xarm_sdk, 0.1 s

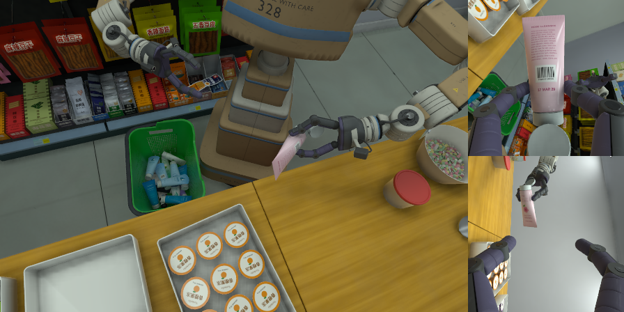R 443 -189 1054, 35 94 8, -2 -8 100, 76, tips 0 -47 146, 0 46 146. L 508 78 1008, 27 -90 -34, -25 -41 88, 38, tips 0 28 146, 0 -26 146. Camera 875 -59 1542, -47 0 -88, -22 97 12
right.set_servo_cartesian([443.1, -189.1, 1053.5, 85.7, -0.7, 159.7])
right.set_gripper_position(511)
right.move_thumb(0.0, -46.6, 146.2)
right.move_index(0.0, 45.8, 146.4)
left.set_servo_cartesian([508.1, 77.7, 1007.7, 111.0, -19.4, 9.7])
left.set_gripper_position(255)
left.move_thumb(0.0, 28.4, 145.6)
left.move_index(0.0, -26.1, 146.4)

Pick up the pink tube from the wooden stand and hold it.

right.set_servo_cartesian([455.0, -147.9, 1053.9, 87.5, -0.7, 161.2])
right.set_gripper_position(512)
right.move_thumb(0.0, -46.2, 145.6)
right.move_index(0.0, 45.3, 146.6)
left.set_servo_cartesian([496.1, 60.7, 1021.6, 104.0, -14.5, 16.3])
left.set_gripper_position(154)
left.move_thumb(0.0, 21.3, 143.9)
left.move_index(0.0, -15.6, 143.5)
